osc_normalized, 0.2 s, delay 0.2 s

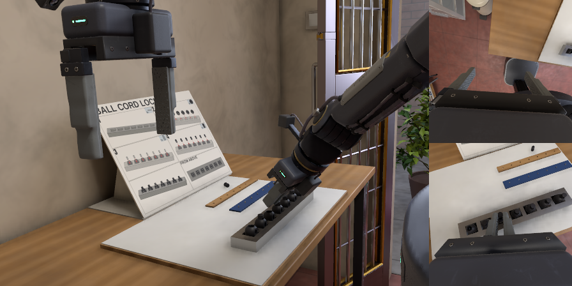R 431 -106 76, 63 -23 -74, -34 -94 0, 11. L 417 342 297, 0 0 -100, 0 -100 0, 110. Camera 151 675 369, 45 -87 -20, -89 -45 -5

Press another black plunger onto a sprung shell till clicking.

[-0.002, -0.004, -0.035, 0.000, 0.000, 0.000, 0.86, 0.000, 0.000, 0.000, 0.000, 0.000, 0.000, -1.00]
